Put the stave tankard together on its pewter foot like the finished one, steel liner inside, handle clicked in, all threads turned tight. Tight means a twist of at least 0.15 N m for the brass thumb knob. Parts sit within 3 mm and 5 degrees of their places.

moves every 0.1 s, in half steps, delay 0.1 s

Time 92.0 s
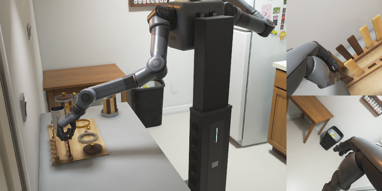C520 R631568800500600500451500587096t517487622i529606623m506607625r482607621e681570714 L405668566500600501595500531005t517462622i525441624m506441624r487460565e512596595

Lm500504500
Lm500505500
Lm500505500
Lt501495499i500502499m500501499
Lt501489497i500506499m500502498r500500498
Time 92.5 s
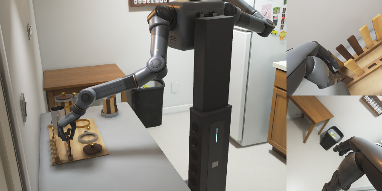C520 R631568800500600500451500587096t517487622i529606623m506607625r482607621e681570714 L405668566500600501595500531008t516467624i525438625m506447625r487460566e512596595

Lt502483495i499508498m500504497r500500497
Li499507498m500507496
Lm500509495r500500497
Li500505498r500500497
Lm500509496
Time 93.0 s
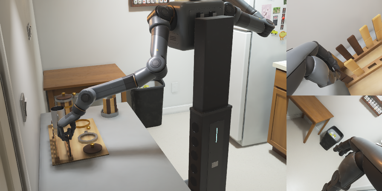C520 R631568800500600500451500587096t517487622i529606623m506607625r482607621e681570714 L405668566500600501595500531000t517462623i524444624m506445624r487460563e512596595

Lt501488496r500500497
hold
hold
L500478500r500499498
L500454500
